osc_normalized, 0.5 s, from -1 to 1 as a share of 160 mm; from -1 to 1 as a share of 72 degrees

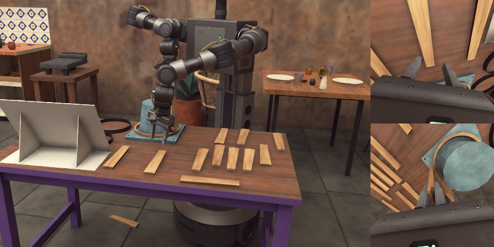R 422 42 981, -1 10 -99, 18 -98 -10, 13. L 638 199 838, 0 -20 -98, 25 -95 19, 54. Base. Camera 1495 1272 1380, -65 -69 -33, -73 68 2

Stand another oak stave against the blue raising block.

[0.000, 0.000, 0.000, 0.000, 0.000, 0.000, 1.00, 0.167, 0.145, -0.155, 0.129, 0.027, 0.267, 0.01, 0.000, 0.000, 0.000]
